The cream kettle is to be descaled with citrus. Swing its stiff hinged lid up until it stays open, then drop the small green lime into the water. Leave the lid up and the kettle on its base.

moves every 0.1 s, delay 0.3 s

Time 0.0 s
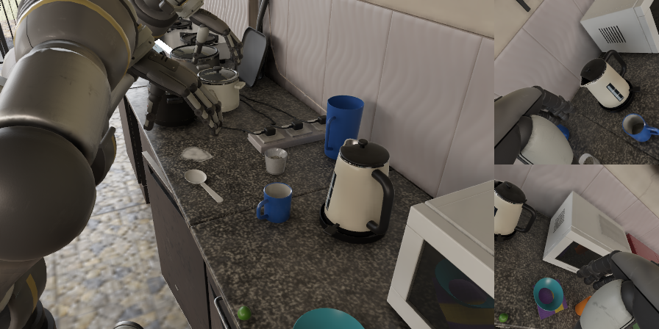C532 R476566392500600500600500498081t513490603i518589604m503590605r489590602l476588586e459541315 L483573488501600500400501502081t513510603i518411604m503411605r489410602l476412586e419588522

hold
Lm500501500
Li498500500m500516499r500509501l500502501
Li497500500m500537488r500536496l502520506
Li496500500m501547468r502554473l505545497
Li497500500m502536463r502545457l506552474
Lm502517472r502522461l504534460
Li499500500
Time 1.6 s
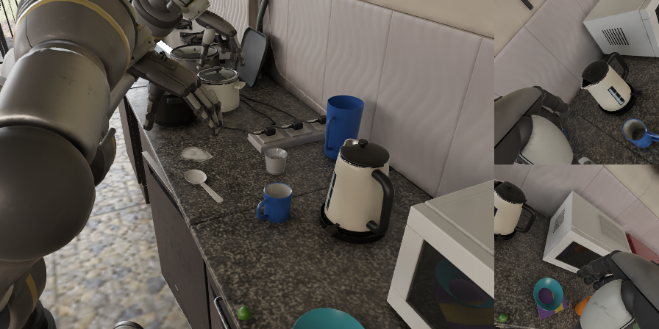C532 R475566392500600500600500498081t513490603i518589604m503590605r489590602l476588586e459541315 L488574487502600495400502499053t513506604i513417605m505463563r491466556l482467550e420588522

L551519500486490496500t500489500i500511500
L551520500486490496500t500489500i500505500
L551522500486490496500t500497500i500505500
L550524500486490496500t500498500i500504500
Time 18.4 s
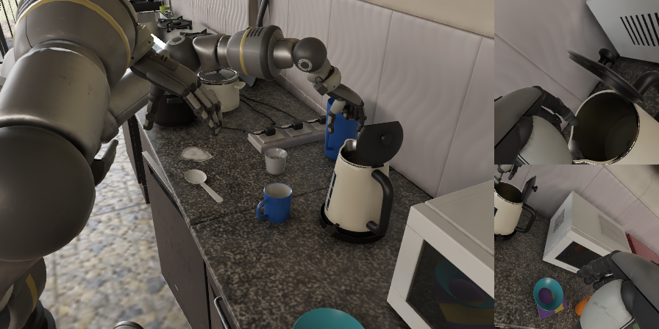C532 R475566392500600500600500498081t513490603i518589604m503590605r489590602l476588586e459541315 L556608472501600500401501490037t513495604i512427606m505463560r492466552l482467547e462574499

L486496502r500500501l500500501
Ll500500501
Ll500500501
Ll500500502
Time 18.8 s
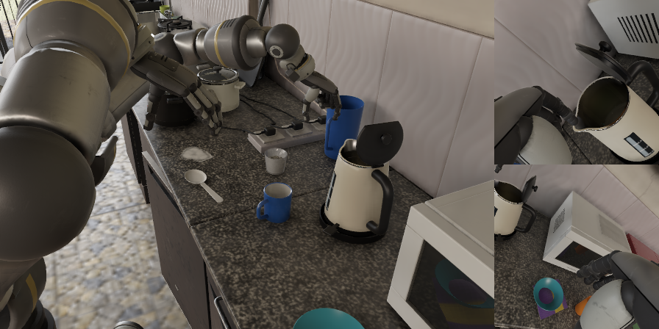C532 R475566392500600500600500498081t513490603i518589604m503590605r489590602l476588586e459541315 L543603474501600500401501490037t513494604i512427606m505463562r492467555l482467548e451575508

hold
hold
hold
hold
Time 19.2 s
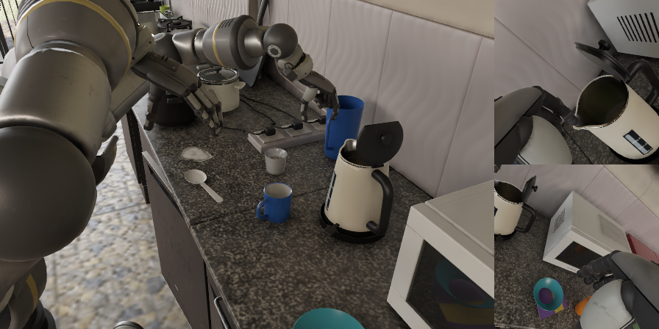C532 R476566392500600500600500498081t513490603i518589604m503590605r489590602l476588586e459541315 L542603475500600500401500490037t513494604i512427606m505463562r492467555l482467549e450575508

hold
hold
hold
hold
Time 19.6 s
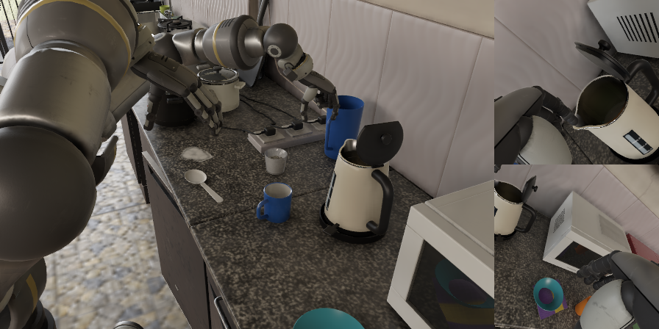C532 R476566392500600500600500498081t513490603i518589604m503590605r489590602l476588586e459541315 L542603475500600500401500490037t513494604i512427606m505463562r492467555l482467550e450575508

hold
hold
hold
hold
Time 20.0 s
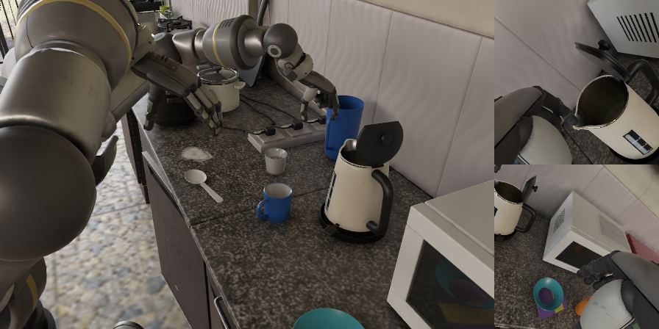C532 R476566392500600500600500498081t513490603i518589604m503590605r489590602l476588586e459541315 L542603475500600500401500490037t513494604i512427606m505463562r492467555l482467550e450575508

hold
hold
hold
hold
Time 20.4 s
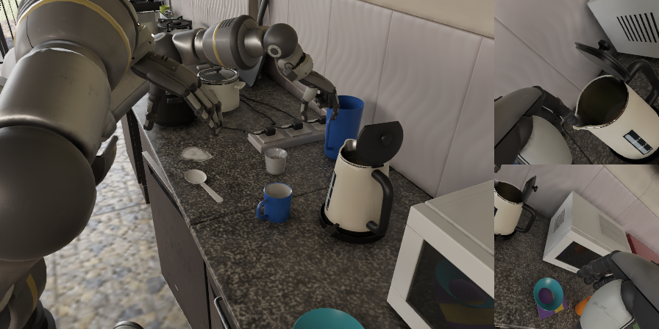C532 R476566392500600500600500498081t513490603i518589604m503590605r489590602l476588586e459541315 L542603475500600500401500490037t513494604i512427606m505463562r492467555l482467550e450575508

hold
hold
hold
hold
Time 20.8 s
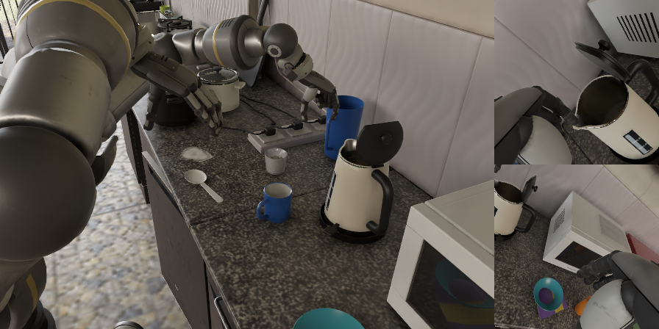C532 R476566392500600500600500498081t513490603i518589604m503590605r489590602l476588586e459541315 L542603475500600500401500490037t513494604i512427606m505463562r492467555l482467550e450575508

hold
hold
hold
hold
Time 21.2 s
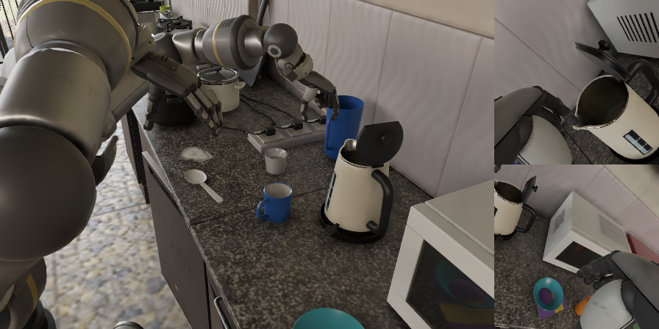C532 R476566392500600500600500498081t513490603i518589604m503590605r489590602l476588586e459541315 L542603475500600500401500490037t513494604i512427606m505463562r492467555l482467550e450575508

done
